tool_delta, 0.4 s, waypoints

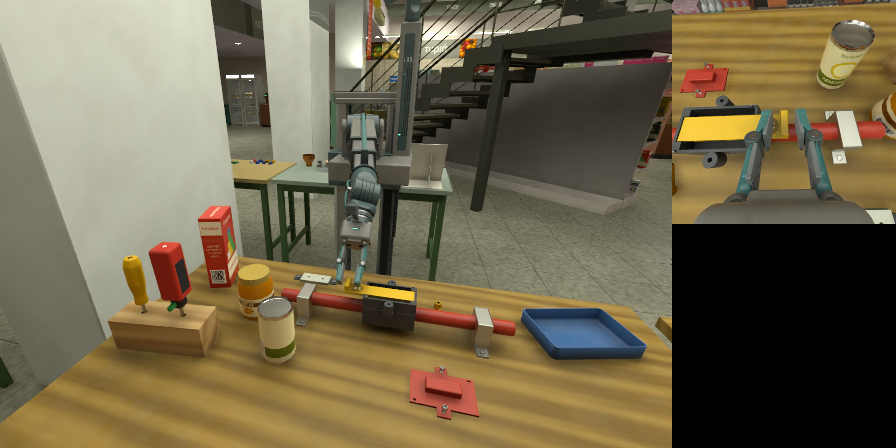R 28 377 597, -19 60 -78, -97 0 24, 27. Base. Camera 485, 0 39 92, 100 0 0

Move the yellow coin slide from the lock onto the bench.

R500500500500499499473
